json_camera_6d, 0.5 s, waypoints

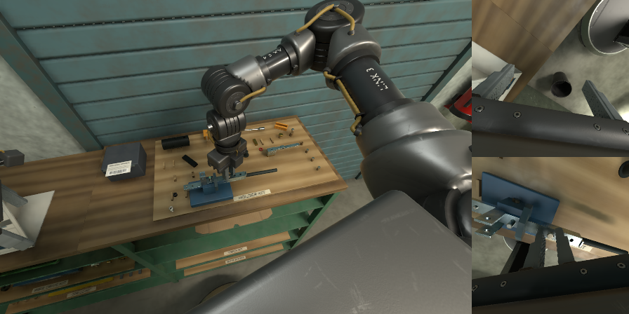R -22 51 605, 0 65 76, 68 -56 47, 18. L -460 138 412, 0 64 77, 64 58 -50, 110. Base. Head -27 50. Camera 594, 0 -64 -76
{"right": {"position": [-0.022, 0.051, 0.605], "rotation": [-0.729, -0.521, 0.443, 0.684, -0.557, 0.471], "gripper": 0.018}, "left": {"position": [-0.460, 0.138, 0.412], "rotation": [0.766, -0.493, 0.411, 0.642, 0.585, -0.496], "gripper": 0.110}, "base": [0.000, 0.000, 0.000], "head": [-0.469, 0.871]}

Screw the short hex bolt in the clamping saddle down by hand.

{"right": {"position": [-0.022, 0.052, 0.605], "rotation": [-1.000, 0.003, 0.002, -0.001, -0.764, 0.646], "gripper": 0.018}, "left": {"position": [-0.460, 0.138, 0.411], "rotation": [0.766, -0.494, 0.411, 0.642, 0.585, -0.496], "gripper": 0.110}, "base": [0.000, 0.000, 0.000], "head": [-0.468, 0.871]}
